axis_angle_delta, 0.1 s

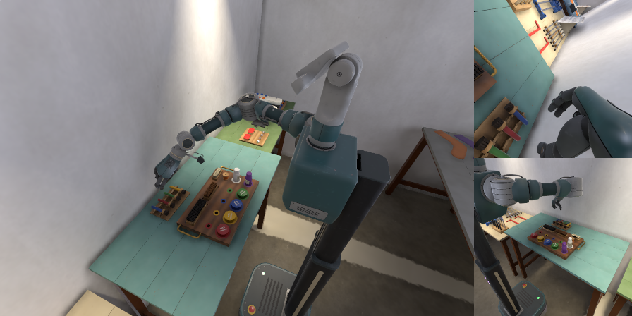R 643 16 993, 40 0 -92, 2 100 1, 52, tips 15 12 125, 24 80 126, 6 78 126, -10 40 66, -21 39 59. Base. Camera 84 564 1754, 28 -71 -64, -92 -39 3

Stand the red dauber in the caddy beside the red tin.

position: 0.6 -0.4 -4.4; rotation: 0.45 -0.86 -0.25 0.1; gripper: 3.7; thumb: 0.0 0.9 0.0; index: 0.0 -0.8 0.0; middle: 0.0 -0.5 0.0; ring: 0.0 0.0 0.0; little: 0.0 0.0 0.0
base: 0.0 0.0 0.0
